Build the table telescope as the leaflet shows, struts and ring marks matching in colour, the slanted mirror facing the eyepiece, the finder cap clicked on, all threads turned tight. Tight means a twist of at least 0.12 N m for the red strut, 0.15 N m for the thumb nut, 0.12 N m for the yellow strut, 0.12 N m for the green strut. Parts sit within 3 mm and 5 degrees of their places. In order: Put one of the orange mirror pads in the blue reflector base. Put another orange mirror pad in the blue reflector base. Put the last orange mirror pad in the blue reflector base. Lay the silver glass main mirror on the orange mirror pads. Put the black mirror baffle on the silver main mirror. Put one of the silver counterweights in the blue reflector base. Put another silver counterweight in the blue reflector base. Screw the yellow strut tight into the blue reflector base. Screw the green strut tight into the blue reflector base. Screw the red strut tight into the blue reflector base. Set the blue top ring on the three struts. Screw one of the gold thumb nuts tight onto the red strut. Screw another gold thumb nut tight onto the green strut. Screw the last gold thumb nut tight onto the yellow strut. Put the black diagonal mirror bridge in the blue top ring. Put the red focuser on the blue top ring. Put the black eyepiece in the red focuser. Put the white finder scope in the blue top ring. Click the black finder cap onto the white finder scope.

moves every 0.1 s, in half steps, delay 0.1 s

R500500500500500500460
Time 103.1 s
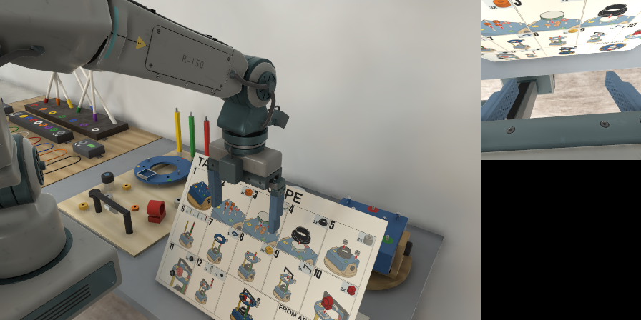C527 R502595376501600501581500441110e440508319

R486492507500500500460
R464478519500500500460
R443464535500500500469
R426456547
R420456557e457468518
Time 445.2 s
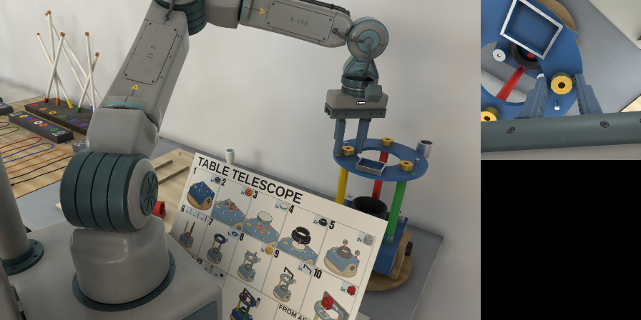C527 R558587425500600500402500479035e472513434

R501500498500378500500
R500500500500376500500e510462458
R500498500500376500500
R499500497500378500500
R500500500500378500500e514472455
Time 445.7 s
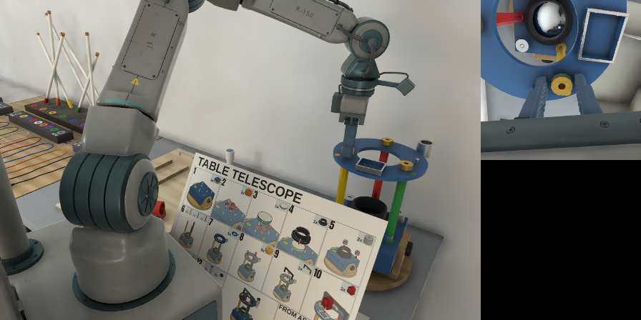C527 R558587425500600500477500403035e474502423

R500500500500376500500
R500500500500376500500
R500498500499378502500e516480461
R501498498499378502500
R499500502502376501500e513484466
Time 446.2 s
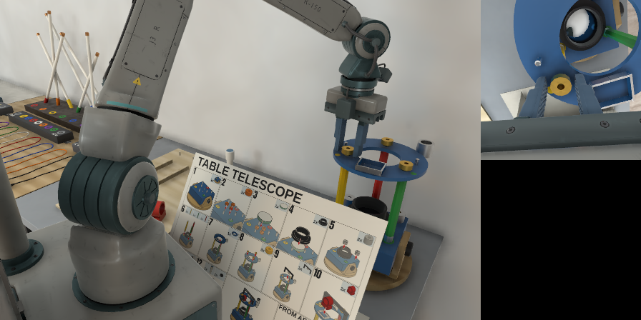C527 R558586425500600500577500437035e477495411

R500500500502376501500
R501500498500376500500
R500500500500376500500
R500500500500378500500e511492474
R500500500500378500500
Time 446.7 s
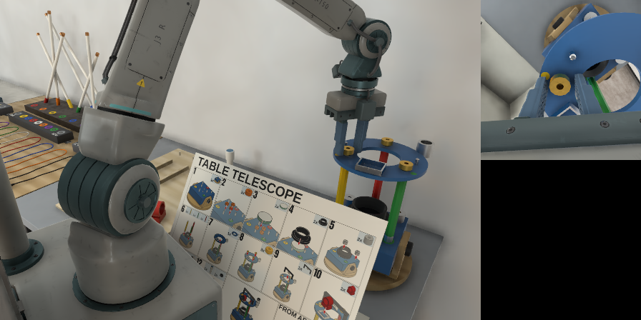C527 R558586425500600500590500543035e481492401

R500500500500376500500
R501500498502384501500
R500500500502426501500e505498489
hold
hold
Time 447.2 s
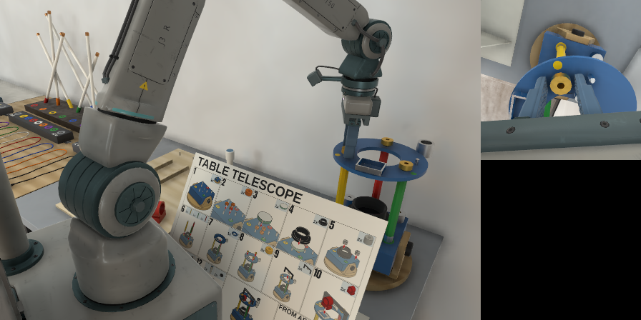C527 R558586425501600500515499599035e484490396

hold
R501500498500550500481
R500500500498600499500
R499500502498622499500
R500500500498624499500e486508531
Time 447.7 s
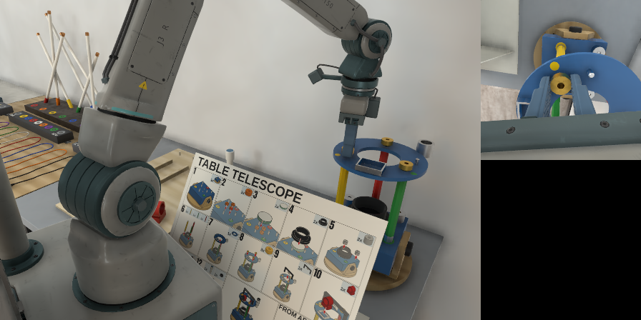C527 R558586425501600500546500589024e483491398

R500500500500624500500
R500500500498624499500
R500500500498624499500e486514536
R500500500498624499490
R500500500498624499500
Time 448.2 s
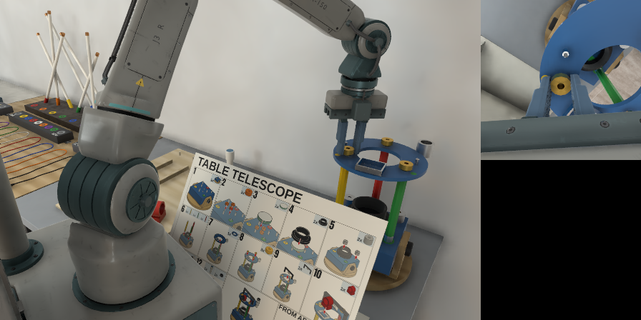C527 R558587425500600500600500497024e479493405

R500500500498624499500e486520540
R500500500498622499500
R500500500498622499500e485526546
R500500500498624499500
R502500501498624499500
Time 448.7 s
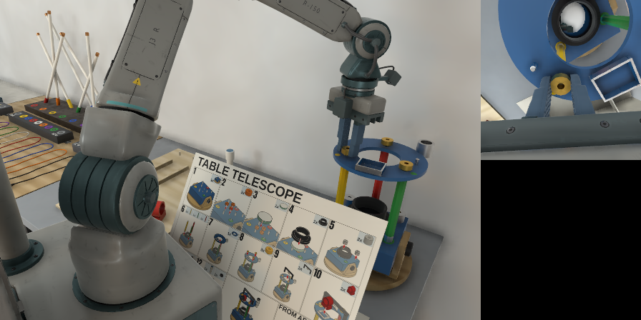C527 R557587425499600500541500409023e476498415

R500500500498624499500e489534548
R500500500498622499500
R500500500498622499500e490542549
R501500498498624499500
R500500500497624501500
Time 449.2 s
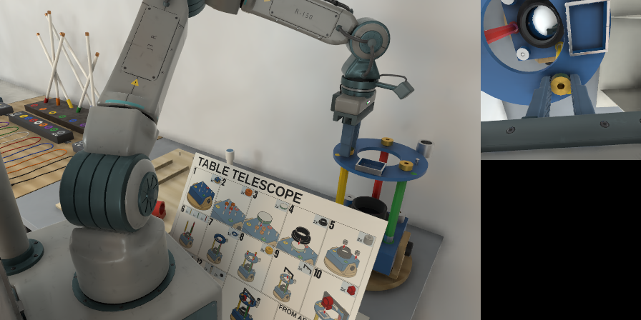C527 R557587425499600501436500423023e473507427

R500498500497624501500e496548543
R500498500498624499500
R500498500498622499500e500550540
R501498498500622500500
R500498500500624500500e503550533
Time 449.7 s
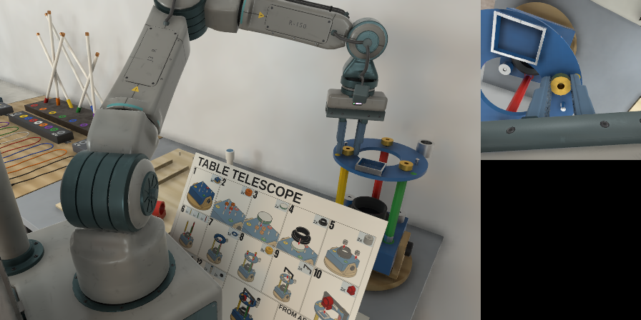C527 R557587425500600501403499525023e471519438

R500498500498624499500
R500498500498624499500
R501498498498624499500e506546523
R500498500500616500500
R500498500500574500500
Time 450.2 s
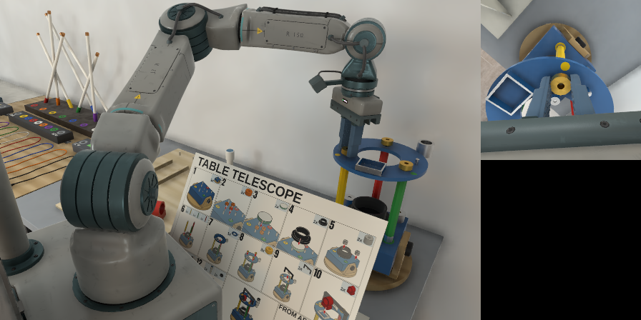C527 R557587425500600501481500598023e472531446

hold
hold
hold
R500498500500450500511e498488495
R500498500500400500500
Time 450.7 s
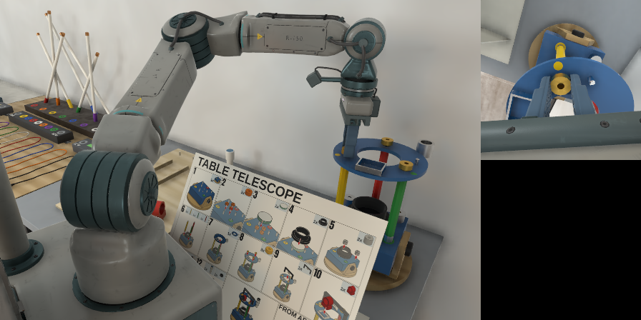C527 R557587425500600500513499599023e473534447

R500500500500378500500
R501500498500378500500e496456478
R501500498500376500500
R500500500500376500500
R500498500500376500500e496454469
